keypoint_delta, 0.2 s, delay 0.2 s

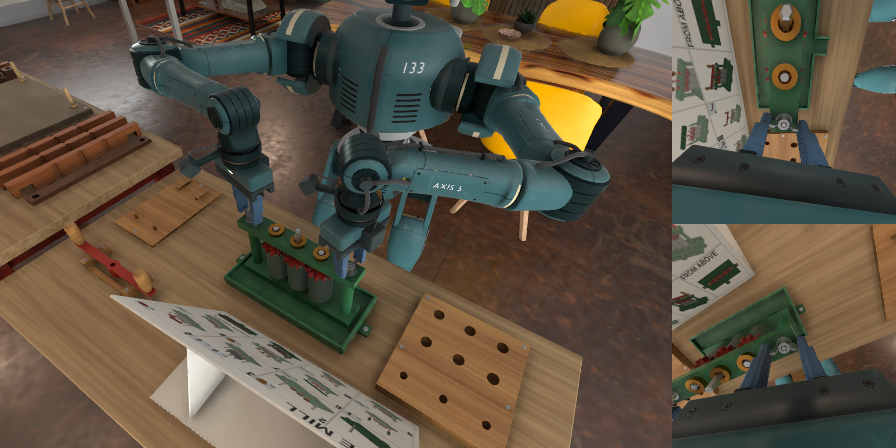R -142 490 502, -1 100 -1, -70 0 71, 37. L 47 489 385, -1 100 1, 70 0 71, 37. Base. Camera 1475, 3 72 70, 100 -5 0

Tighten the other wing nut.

R500501501466499469537501531 L502501500526501461473499532 B500500500
